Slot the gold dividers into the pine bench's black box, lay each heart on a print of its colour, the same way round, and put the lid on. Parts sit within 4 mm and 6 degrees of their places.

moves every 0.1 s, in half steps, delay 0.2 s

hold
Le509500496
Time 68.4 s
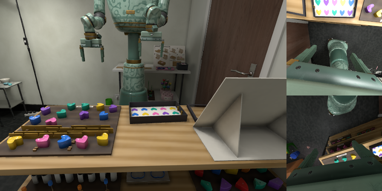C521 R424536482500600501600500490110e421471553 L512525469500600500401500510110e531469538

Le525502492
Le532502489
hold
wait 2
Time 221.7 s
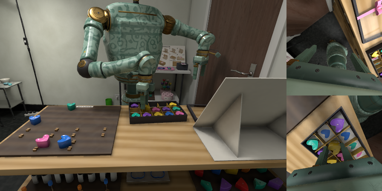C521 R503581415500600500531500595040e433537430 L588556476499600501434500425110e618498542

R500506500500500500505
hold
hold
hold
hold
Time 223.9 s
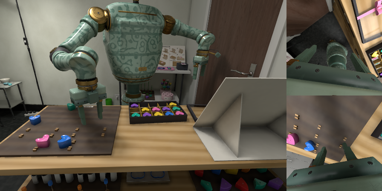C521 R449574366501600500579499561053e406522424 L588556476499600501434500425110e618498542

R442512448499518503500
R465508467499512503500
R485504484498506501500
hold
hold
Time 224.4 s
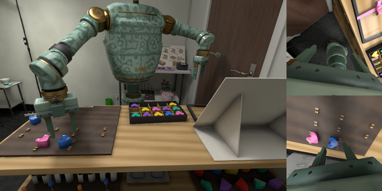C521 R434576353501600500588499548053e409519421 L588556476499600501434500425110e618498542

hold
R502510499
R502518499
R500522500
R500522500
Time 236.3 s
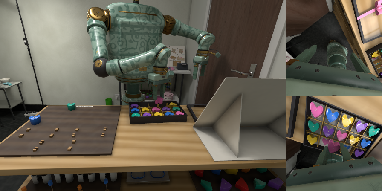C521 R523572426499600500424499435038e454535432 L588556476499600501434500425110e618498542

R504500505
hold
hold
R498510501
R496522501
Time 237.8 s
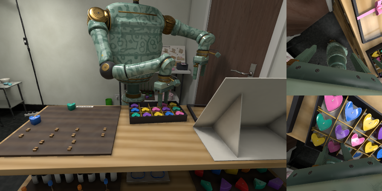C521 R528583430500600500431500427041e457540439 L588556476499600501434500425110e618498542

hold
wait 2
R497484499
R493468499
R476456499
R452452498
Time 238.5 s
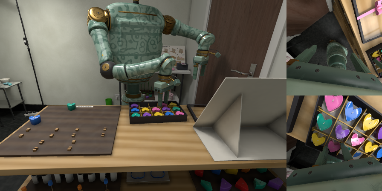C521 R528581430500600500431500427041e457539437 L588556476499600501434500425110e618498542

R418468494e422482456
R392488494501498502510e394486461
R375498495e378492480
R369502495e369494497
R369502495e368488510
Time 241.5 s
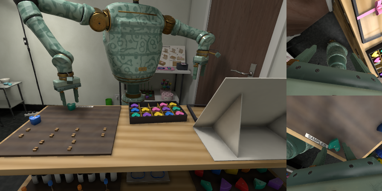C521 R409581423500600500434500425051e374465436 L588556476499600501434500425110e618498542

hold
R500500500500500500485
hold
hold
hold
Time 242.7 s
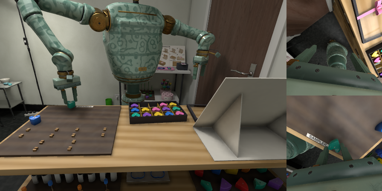C521 R410576423500600500432500426038e376458435 L588556476499600501434500425110e618498542

R566480503500558500500
R571494504500562500500
R562500503502556499500
R560502504502552499500
R557500503500550500500e459658547
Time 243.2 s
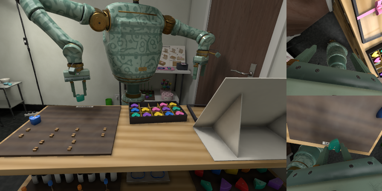C521 R425570424500600500407500464038e374465435 L588556476499600501434500425110e618498542

R546498503498546501500e471680566
R541498501500540500500
R544500502500536500500
R546500501500536500500
R548500502500542500500
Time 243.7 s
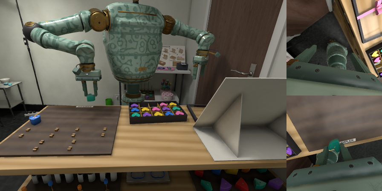C521 R438570424500600501400500505038e370502446 L588556476499600501434500425110e618498542

R571500504500564500500
R597500506500584500500
R610500505500594500500e605584455
R612498504500598500500e611566453
R609498503500598500500e610544451
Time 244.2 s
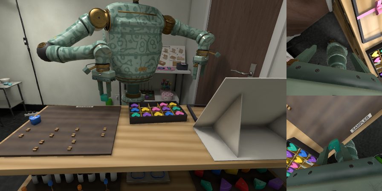C521 R456570425500600500417500555038e383519441 L588556476499600501434500425110e618498542

R607498504502598499500e609528454
R608498506502600499500e609518460
R608498506500600500500e609510467
R608502506500598500500e606506474
R606506507499596498500e604504484
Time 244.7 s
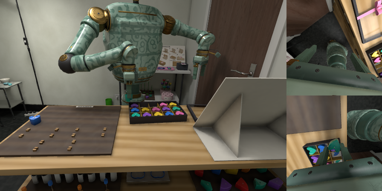C521 R486570426500600500492500600038e413530429 L588556476499600501434500425110e618498542

R599510505501590497500e595506496
R588512503501580497500e582506506
R564512504501560497500
R538508502499536498500
R515504500499518498500
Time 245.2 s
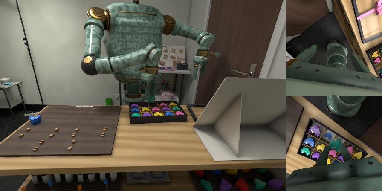C521 R514573428499600500569500572038e443532425 L588556476499600501434500425110e618498542

hold
hold
hold
R499500503
R499510503
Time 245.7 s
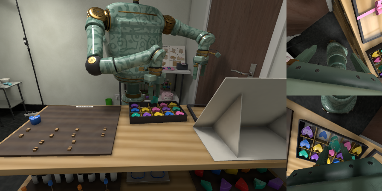C521 R516573428500600500574500567038e445532426 L588556476499600501434500425110e618498542

R498522501
R500530500
R500534500
R500530500
R498522501
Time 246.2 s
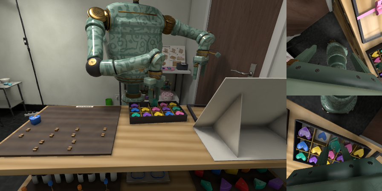C521 R516579428500600500574500567038e444534428 L588556476499600501434500425110e618498542

R498512501
R500506500500500500506
hold
hold
hold
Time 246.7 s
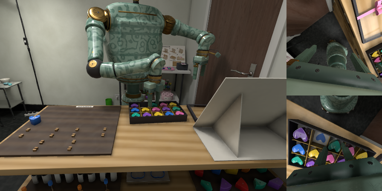C521 R516583428500600500574500567044e444536430 L588556476499600501434500425110e618498542

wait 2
R498484501
R494468500
R478456494500504500500e482486481
R456452488500510500500e462482476
R429468479500516500500e432482480
R404488472500522500507e405484489
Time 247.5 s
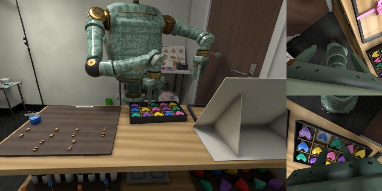C521 R514577427500600500575500566044e442534428 L588556476499600501434500425110e618498542

R390498467502526499500e390484499
R383500467503526501500e385480508
R383500466501526502500e388474515
R383500466501526502500e388466522
R383500466500526500500
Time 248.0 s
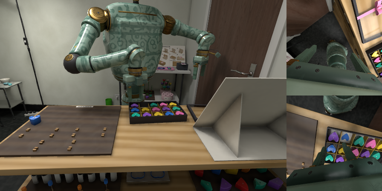C521 R486573419501600500588499548051e411528427 L588556476499600501434500425110e618498542

R385500467500526500500
R385500467501526502500
R385500467501526502500
R383500466501526502500
R385500467500526500500
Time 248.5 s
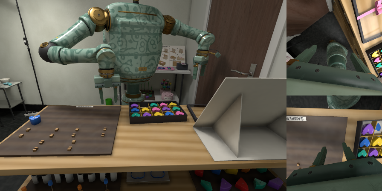C521 R458573411501600500596499527051e389517433 L588556476499600501434500425110e618498542

R383500466500526500500
R385500467500526500500
R384500465500526500500
R387500466500526500500
R385502467500526500500
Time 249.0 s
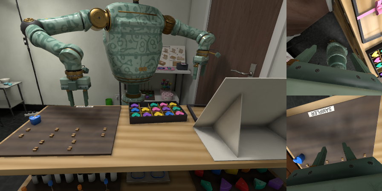C521 R423573400501600500600499501051e370485440 L588556476499600501434500425110e618498542

R385504467498526501500
R392510468499524503500
R404514472501522502500
R430514481500516500500
R456510488500510500500
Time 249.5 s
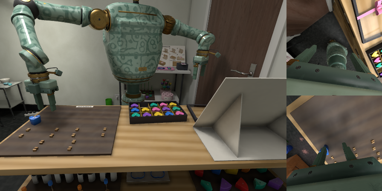C521 R393575391500600500598500478051e369472441 L588556476499600501434500425110e618498542

R481504495
hold
hold
hold
hold
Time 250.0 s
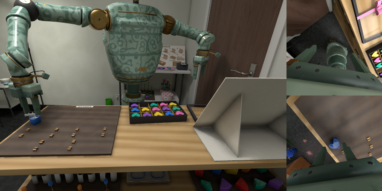C521 R385576389500600500596500472051e369473441 L588556476499600501434500425110e618498542

R501508502500502500500
R500516500
R500520500
R500520500
R500516500
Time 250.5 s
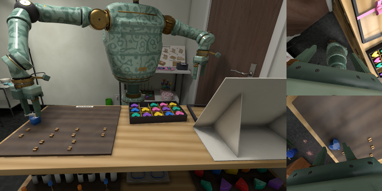C521 R385579389500600500596500471051e369476441 L588556476499600501434500425110e618498542

R500510500
hold
hold
R500498500498500501485
hold
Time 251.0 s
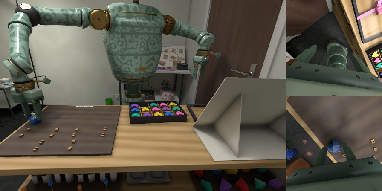C521 R385582389500600500596500471051e369479441 L588556476499600501434500425110e618498542

hold
hold
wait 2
R500484500
R501466502
R509448505500494500500
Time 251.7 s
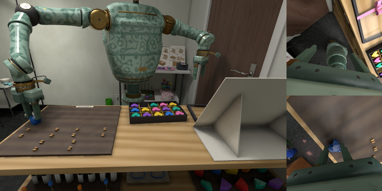C521 R385581389500600499596500471038e369477441 L588556476499600501434500425110e618498542

R523442508502486499500
R550458517502466499500
R579478524500446500500
R602492532500430500500
R615498538500420500500
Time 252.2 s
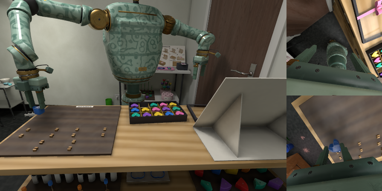C521 R393570391500600500599500489038e370468441 L588556476499600501434500425110e618498542

R622502541500416500500
R624502540499414498500
R622500539501414497500
R622500539500414500500
R623500539500416500500
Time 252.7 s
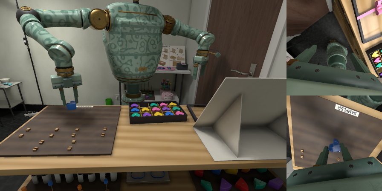C521 R427570403500600500575500566038e370489440 L588556476499600501434500425110e618498542

R623500537500416500500
R621500537500416500500
R622500539500416500500
R622498541499416498500
R620498540499416498500e611560470
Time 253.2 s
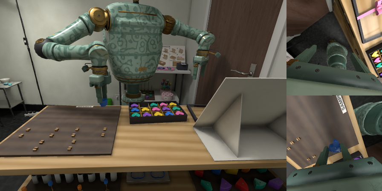C521 R457570412500600500514500599038e385515434 L588556476499600501434500425110e618498542

R622502539500414500500e618554476
R620506540500416500500e621544484
R613510539499422498500e614536495
R600512533499432498500e599530505
R574512524499450498500e575522510
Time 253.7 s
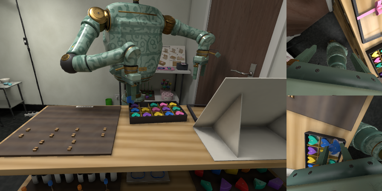C521 R489571422500600501439499580038e416530427 L588556476499600501434500425110e618498542

R545508514499468498500e545514510
R518506508
R503502503499498498500
hold
R498498501500500500500
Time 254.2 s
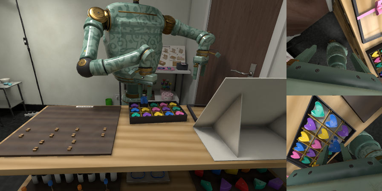C521 R503573426500600500416500555038e433535428 L588556476499600501434500425110e618498542

hold
hold
R500512500
R500524500
R500530500
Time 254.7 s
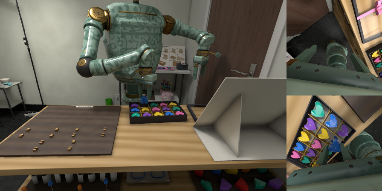C521 R503574427500600500416500555038e433535429 L588556476499600501434500425110e618498542

R498532501
R498530501
R500522500
R500512500
R501506502500500500503
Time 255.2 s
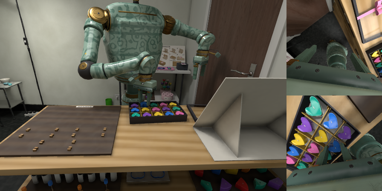C521 R503582427500600500416500555038e432539433 L588556476499600501434500425110e618498542

hold
hold
R498500501
hold
hold
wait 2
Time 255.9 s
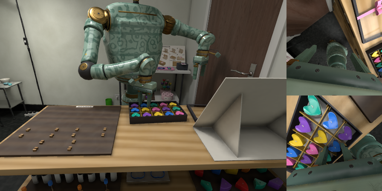C521 R503583427500600500416500555041e432539434 L588556476499600501434500425110e618498542

hold
R500484500 L501502491500510500460
R495464498e499488487 L503506480500524500460
R480440489 L507510463500548500460
R461422479 L509516447499568498464
R436414465 L509520436499580498500
R414418453 L509520432499588498500
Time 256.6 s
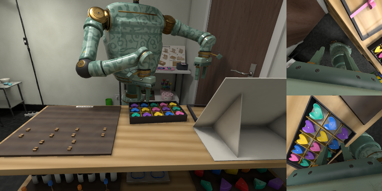C521 R501574425500600500416500555041e431536430 L589558470499600501417500444046e617500538

R400440445e408448481 L510520429498590501500
R396466445e405466506 L511522426498592501500
R396486445e408476522 L511522426499592498500
R394496441e412478529 L511522426497592497500
R397500442e421478534 L512520428497590499500
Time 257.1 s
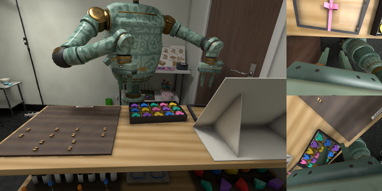C521 R477558412501600500416500555041e411523423 L592564451499600501403499523034e612509522

R400500444e427476534 L512522428497590499500
R405500448e439474531 L512520428497590499500
R415500455e450478527 L510522429499590498500
R437500467 L512520433497584499500
R462500481 L510518440497576499500
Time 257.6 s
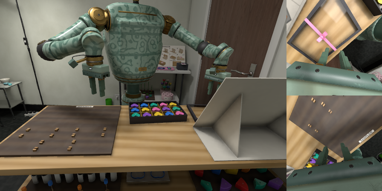C521 R448558396500600501416500555041e387515433 L596571430499600501460498592034e600515501

R483498490 L508512456497556499500
L506506472497534497500
L504502488497516497500
hold
hold
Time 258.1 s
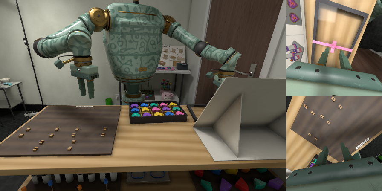C521 R443558393500600500416500555041e385514434 L598574420500600500504500600034e593514492

R499500503
hold
hold
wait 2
L502518499
L502538499
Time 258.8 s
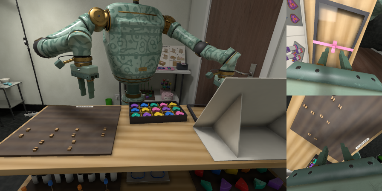C521 R443558393500600500416500555041e385514434 L598574420500600500504500600034e594515492

L499546498
L502542499500500500500
L500532500
L500522500
L500510500
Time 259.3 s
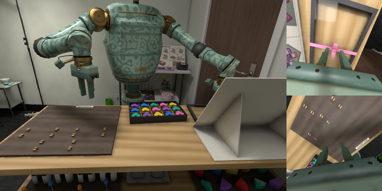C521 R443558393500600500416500555041e385514434 L598584419500600500504500600034e590517490

hold
hold
L501498502500500500466
hold
hold
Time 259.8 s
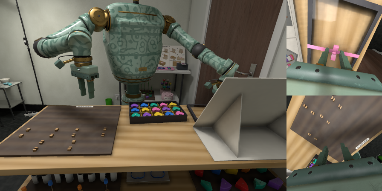C521 R443558393500600500416500555041e385514434 L598586419500600500504500600033e589518490

hold
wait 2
L498484501
L498466501
L496442500
L487428501
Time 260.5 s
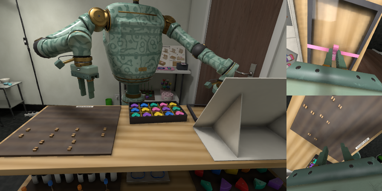C521 R443558393500600500416500555041e385514434 L598584419500600500504500600013e590517491

L459438499500498500500
L431462500501496502500
L400484499501494502500
L380494497501494502500
L372498498502494499500
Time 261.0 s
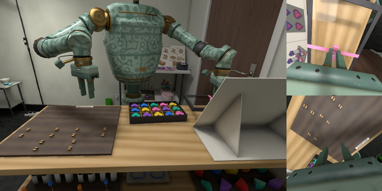C521 R443558393500600500416500555041e385514434 L587570419500600500502500600013e592516491

L369498497500492500500
L374500497501492502500
L372500498501494502500
L371502496500494500500
L373504495500492500500
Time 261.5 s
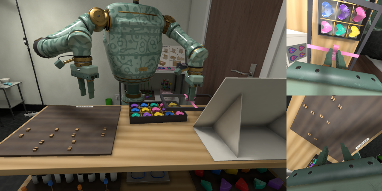C521 R443558393500600500416500555041e385514434 L557570418500600500496500600013e583518485

L383508498501492502500
L394512500499494503500
L422512499
L452508500500498500500
L478502500
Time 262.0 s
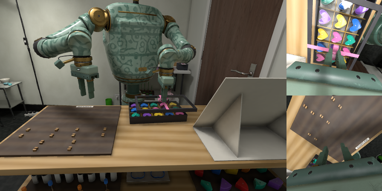C521 R443558393500600500416500555041e385514434 L524572417500600500489500599013e566520476

hold
hold
hold
hold
L501506502
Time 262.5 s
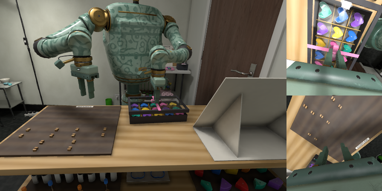C521 R443558393500600500416500555041e385514434 L518573417500600500488500599013e561520475

L501512502
L501514502
L500512500
L500514500
L500516500
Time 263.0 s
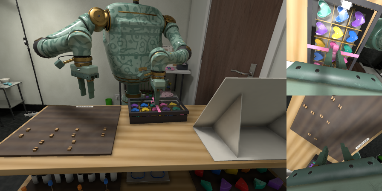C521 R443558393500600500416500555041e385514434 L518576417500600501488499599013e560521475

L501516502
L499514503
L501512502
L500510500
hold
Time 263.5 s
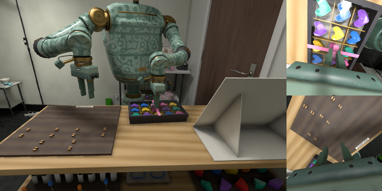C521 R443558393500600500416500555041e385514434 L518580417500600500488500599013e559522476

hold
hold
L500506500500500500517
hold
hold
hold
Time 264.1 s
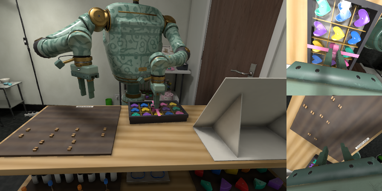C521 R443558393500600500416500555041e385514434 L518581417500600500488500599030e559522476

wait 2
L500486500
L500464500500500500540
L500436500
L499416503
L501408502
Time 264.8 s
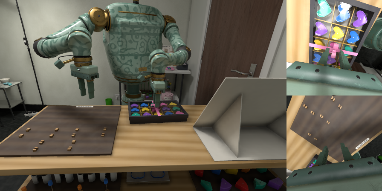C521 R443558393500600500416500555041e385514434 L518574417500600500488500599063e561520475

L501410502
L500430500
L500452500
L501476502
L501490502
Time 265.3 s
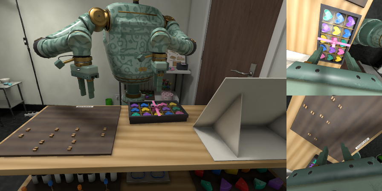C521 R443558393500600500416500555041e385514434 L518555417500600500488500599070e565511471

hold
hold
hold
hold
hold
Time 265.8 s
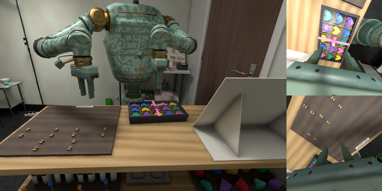C521 R443558393500600500416500555041e385514434 L518553417500600500488500599070e565509470

hold
hold
hold
hold
hold
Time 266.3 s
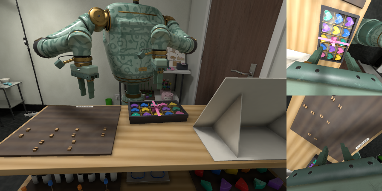C521 R443558393500600500416500555041e385514434 L518553417500600500488500599070e565509470

done
